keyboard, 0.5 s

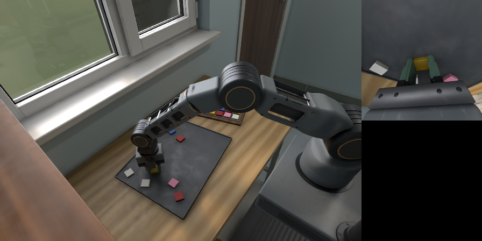R -165 662 471, 0 100 0, 99 0 13, 29. Base. Camera 689, -6 67 74, 100 9 0

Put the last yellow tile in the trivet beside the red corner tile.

> d19 r44 w30 e3 x5
